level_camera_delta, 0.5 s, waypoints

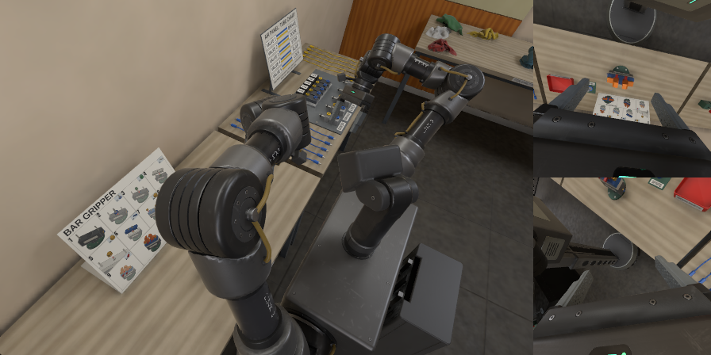R 328 675 833, -32 83 -46, -38 33 86, 110. L 30 587 467, 0 100 0, -50 0 -86, 110. Base. Camera 1886, 7 76 64, 100 -9 0

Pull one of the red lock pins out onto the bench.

R439568433461449542500 L499500501 B500500500
